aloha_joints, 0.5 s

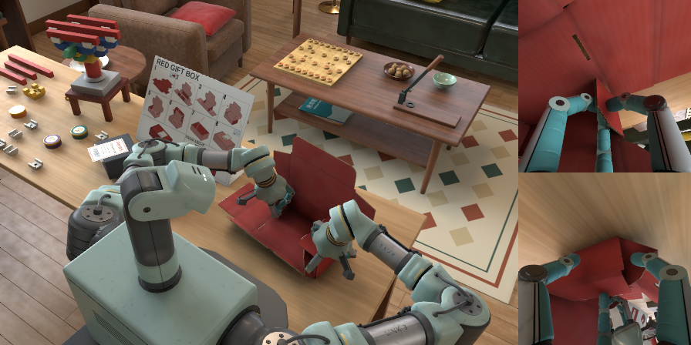R joints 77 35 -83 116 -135 87 118, 477 -53 815, 22 33 -92, -50 85 19, 83, tips 0 -48 146, 44 26 147, -43 24 147. L joints 69 36 -76 101 -152 97 124, 576 154 776, 35 -8 -93, 1 100 -8, 0, tips 0 10 131, 6 -5 132, -4 -5 132. Torso joints 263. Base. Camera -249 -412 1806, 59 46 -67, 61 -79 0
[1.209, 0.622, -1.325, 1.757, -2.649, 1.690, 2.157, 0.00, 0.000, 0.010, 0.131, 0.006, -0.005, 0.132, -0.004, -0.005, 0.132, 1.339, 0.602, -1.452, 2.030, -2.362, 1.516, 2.063, 0.58, 0.000, -0.048, 0.146, 0.044, 0.026, 0.147, -0.043, 0.024, 0.147, 0.263, 0.000, 0.000, 0.000]

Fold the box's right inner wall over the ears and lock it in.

[1.195, 0.616, -1.328, 1.735, -2.648, 1.677, 2.152, 0.08, 0.000, -0.006, 0.120, -0.014, 0.008, 0.111, 0.015, 0.009, 0.111, 1.316, 0.652, -1.429, 2.110, -2.376, 1.496, 2.090, 0.62, 0.000, -0.052, 0.147, 0.045, 0.026, 0.147, -0.045, 0.027, 0.147, 0.263, 0.000, 0.000, 0.000]
